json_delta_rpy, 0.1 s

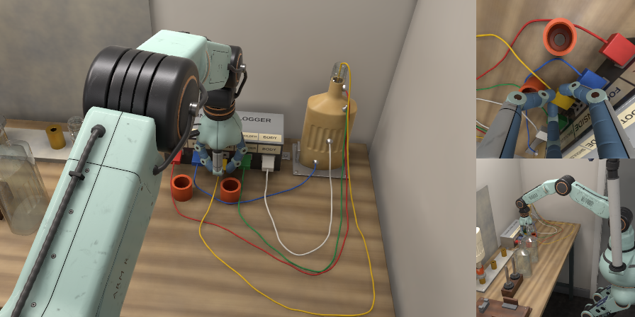R 611 56 47, -3 -3 -100, 96 26 -4, 14, tips 0 -9 142, 17 5 144, -17 4 144. Base. Camera -41 -185 776, 67 21 -71, 33 -94 3

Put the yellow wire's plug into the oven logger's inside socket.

{"arm": {"position": {"x": 2.0, "y": 0.6, "z": 0.2}, "grip": 0.00}}
